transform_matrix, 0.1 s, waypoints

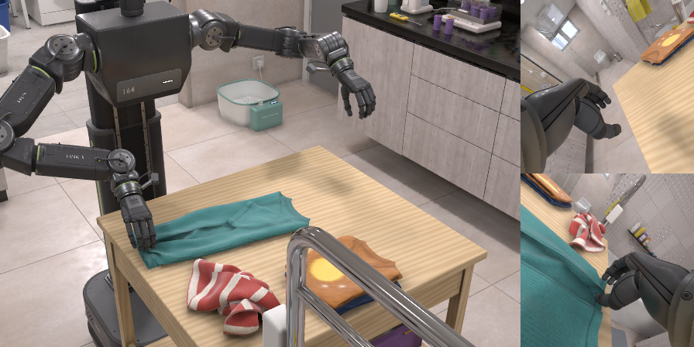R 513 -204 854, 34 -5 -94, 93 -13 34, 25, tips 12 21 104, 18 58 105, 3 59 105, -10 59 102, -23 61 92. L 500 427 1022, 26 0 -97, -97 0 -26, 40, tips 12 -13 104, 18 -66 105, 3 -66 105, -10 -66 102, -23 -68 92. Base. Camera 1723 -670 1776, -73 47 -50, 54 84 -1
right matrix: 0.142 0.930 0.340 0.513 0.990 -0.134 -0.047 -0.204 0.001 0.344 -0.939 0.854; gripper: 0.025; thumb: 0.012 0.021 0.104; index: 0.018 0.058 0.105; middle: 0.003 0.059 0.105; ring: -0.010 0.059 0.102; little: -0.023 0.061 0.092
left matrix: 0.000 -0.966 0.260 0.500 -1.000 0.000 0.001 0.427 -0.002 -0.260 -0.966 1.022; gripper: 0.040; thumb: 0.012 -0.013 0.104; index: 0.018 -0.066 0.105; middle: 0.003 -0.066 0.105; ring: -0.010 -0.066 0.102; little: -0.023 -0.068 0.092
base: 0.000 0.000 0.000

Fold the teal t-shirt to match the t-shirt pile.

right matrix: 0.141 0.935 0.325 0.511 0.990 -0.133 -0.045 -0.204 0.001 0.328 -0.945 0.864; gripper: 0.036; thumb: 0.012 0.015 0.104; index: 0.018 0.064 0.105; middle: 0.003 0.065 0.105; ring: -0.010 0.065 0.102; little: -0.023 0.066 0.092
left matrix: 0.000 -0.966 0.260 0.500 -1.000 0.000 0.001 0.427 -0.001 -0.260 -0.966 1.021
